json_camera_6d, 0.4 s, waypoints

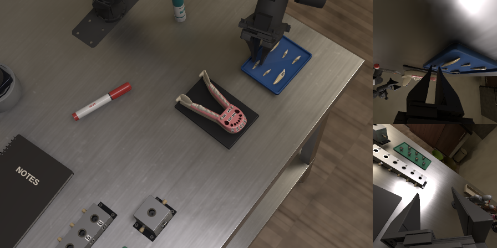R -390 262 1051, 76 61 23, -16 52 -84, 75. L 152 -137 1296, -23 87 43, 91 36 -23, 15. Camera 1166, -8 -39 -92
{"right": {"position": [-0.390, 0.262, 1.051], "rotation": [0.628, -0.603, -0.492, -0.160, 0.519, -0.840], "gripper": 0.075}, "left": {"position": [0.152, -0.137, 1.296], "rotation": [0.354, -0.337, 0.873, 0.906, 0.357, -0.230], "gripper": 0.015}}

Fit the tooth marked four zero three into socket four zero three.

{"right": {"position": [-0.390, 0.262, 1.051], "rotation": [0.628, -0.603, -0.492, -0.160, 0.519, -0.840], "gripper": 0.075}, "left": {"position": [0.151, -0.137, 1.296], "rotation": [0.352, -0.343, 0.871, 0.907, 0.355, -0.227], "gripper": 0.010}}
